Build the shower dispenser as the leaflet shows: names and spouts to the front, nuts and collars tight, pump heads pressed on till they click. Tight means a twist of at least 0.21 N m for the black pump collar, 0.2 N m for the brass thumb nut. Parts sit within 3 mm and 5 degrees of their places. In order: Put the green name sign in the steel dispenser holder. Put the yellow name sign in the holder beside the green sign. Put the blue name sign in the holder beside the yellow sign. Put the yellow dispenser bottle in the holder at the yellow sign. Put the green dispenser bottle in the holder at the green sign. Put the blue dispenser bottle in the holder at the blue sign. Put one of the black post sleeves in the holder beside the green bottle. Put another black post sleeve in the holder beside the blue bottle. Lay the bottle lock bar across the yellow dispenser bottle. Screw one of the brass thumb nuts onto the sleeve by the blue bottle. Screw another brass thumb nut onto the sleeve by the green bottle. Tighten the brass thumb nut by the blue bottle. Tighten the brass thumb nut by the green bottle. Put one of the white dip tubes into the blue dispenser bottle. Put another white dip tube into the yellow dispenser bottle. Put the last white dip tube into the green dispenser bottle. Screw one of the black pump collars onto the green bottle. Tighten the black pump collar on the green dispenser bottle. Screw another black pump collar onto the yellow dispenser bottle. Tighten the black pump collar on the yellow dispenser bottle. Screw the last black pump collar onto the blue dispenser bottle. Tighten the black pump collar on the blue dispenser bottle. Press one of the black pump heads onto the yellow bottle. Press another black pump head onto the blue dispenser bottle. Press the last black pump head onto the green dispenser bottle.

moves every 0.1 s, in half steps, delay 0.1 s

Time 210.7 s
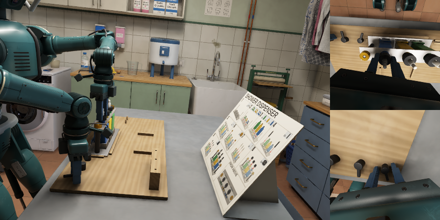C515 R449604418499600500543500410034e401524367 L453578475501600500527500596032e439512549

L501502498500600500500
L501502498500580500500
L501502498500546500500
hold
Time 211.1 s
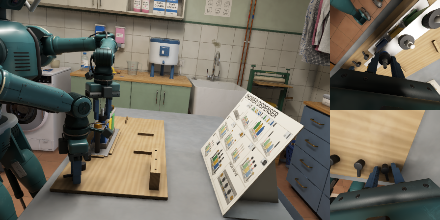C515 R449604418499600500543500410034e401524367 L454578475501600499585500552032e439514549

hold
hold
L500500500500500500510
hold
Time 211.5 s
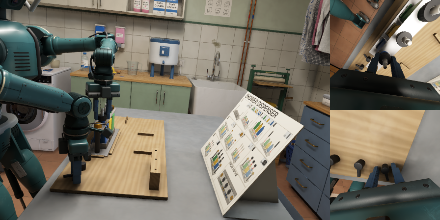C515 R449604418499600500543500410034e401524367 L454578475500600499589500546032e439514549

L500500500
hold
L500500500500480500500
L500500500500444500500
